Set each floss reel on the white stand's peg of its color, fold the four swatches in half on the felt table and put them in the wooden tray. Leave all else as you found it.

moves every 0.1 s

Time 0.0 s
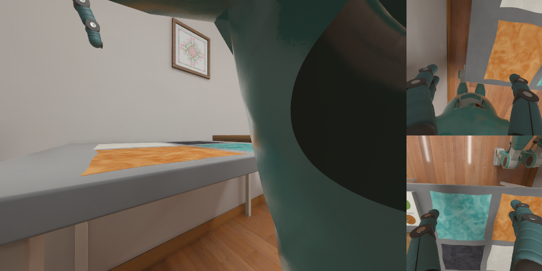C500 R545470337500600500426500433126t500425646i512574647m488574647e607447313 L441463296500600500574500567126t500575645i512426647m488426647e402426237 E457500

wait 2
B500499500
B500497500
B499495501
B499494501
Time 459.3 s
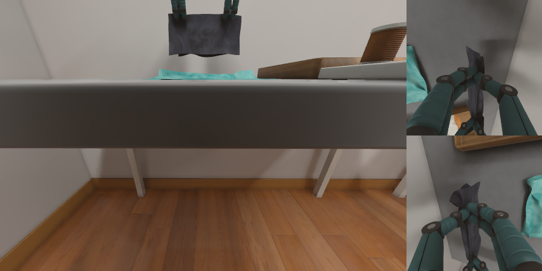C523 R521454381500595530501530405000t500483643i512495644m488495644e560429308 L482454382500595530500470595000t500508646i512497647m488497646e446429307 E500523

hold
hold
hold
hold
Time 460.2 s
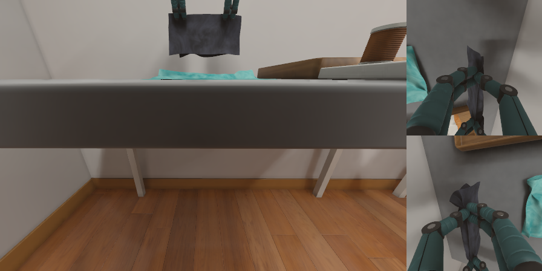C523 R521454381500595530501530405000t500483643i512495644m488495644e560429308 L482454382500595530500470595000t500508646i512497647m488497646e446429307 E500523

hold
hold
hold
hold
hold
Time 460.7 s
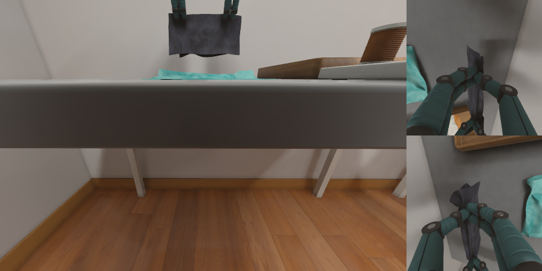C523 R521454381500595530501530405000t500483643i512495644m488495644e560429308 L482454382500595530500470595000t500508646i512497647m488497646e446429307 E500523

hold
hold
hold
hold
hold
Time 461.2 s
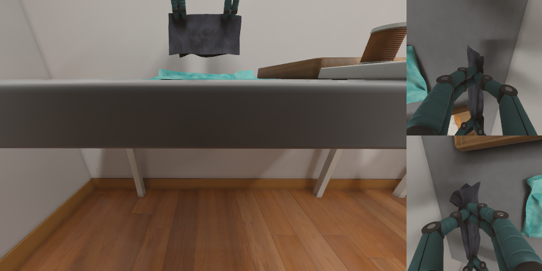C523 R521454381500595530501530405000t500483643i512495644m488495644e560429308 L482454382500595530500470595000t500508646i512497647m488497646e446429307 E500523

hold
hold
B500497500
B500493500
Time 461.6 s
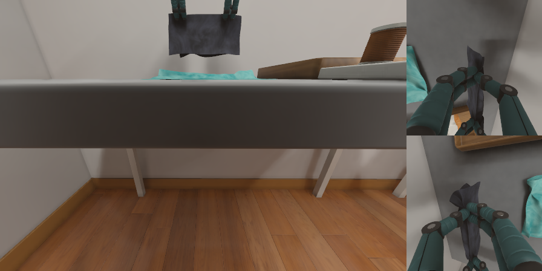C523 R521454381500595530501530405000t500483643i512495644m488495644e560429308 L482454382500595530500470595000t500508646i512497647m488497646e446429307 E500523

B500490500
B500487500
B500483499
B500480499
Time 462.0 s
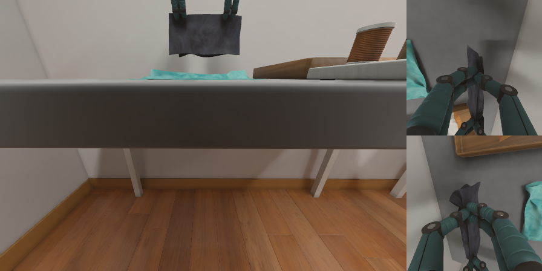C523 R521455380501595530499530405000t500483643i512495644m488495644e560431306 L482456382500595530502470595000t500508646i512497647m488497646e446430307 E500523

B500477500
B500474500
B500472499
B500470499
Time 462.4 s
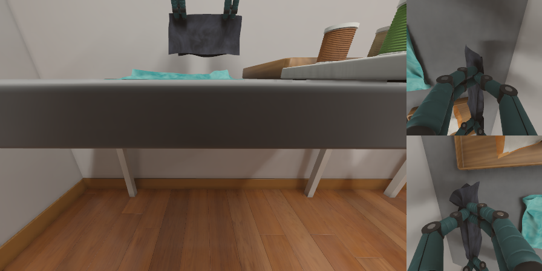C523 R523452382500595530500530405000t500483643i512495644m488495644e561427308 L484452383500595530501470595000t500508646i512497647m488497646e447427308 E500523

B499468499
B499466499
B500464499
B500463500
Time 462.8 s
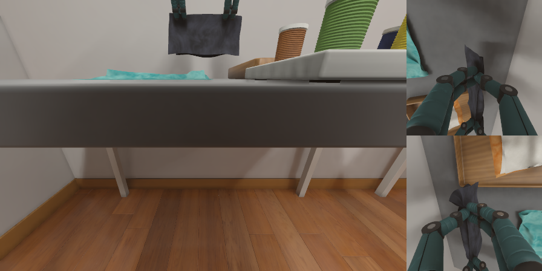C523 R519455382500595530500530405000t500483643i512495644m488495644e557431308 L480456383500595530501470595000t500508646i512497647m488497646e443430308 E500523

B500462500
B500462499
B500461499
L500500501 B500461499
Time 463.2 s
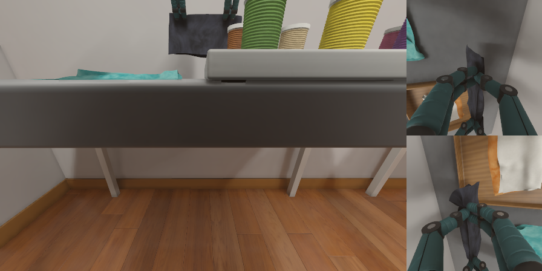C522 R520452380500595530500530405000t500483643i512495644m488495644e560428307 L481453382500595530501470595000t500508646i512498647m488497646e446427307 E500523

B500461499
B500462499
B499463499
B499464499
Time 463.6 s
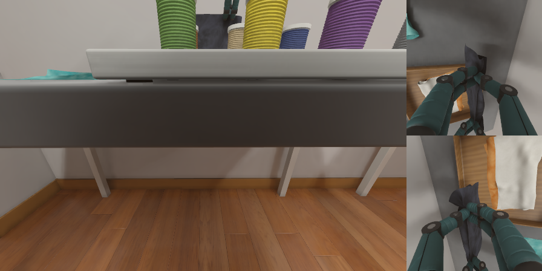C522 R522452383500595530501530405000t500483643i512495644m488495644e561427310 L483452384499595530500470595000t500508646i512498647m488498646e447427309 E500523

B500466499
B500468500
B500470500
B500471499
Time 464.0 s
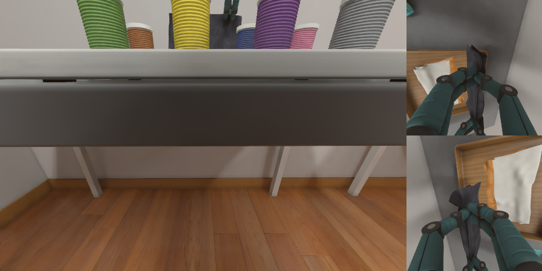C523 R522456383500595530500530405000t500483643i512495644m488495644e560431309 L483456385500595530501470595000t500508646i512498647m488498646e447431310 E500523

B500474499
B500477500
B500480500
B500483499
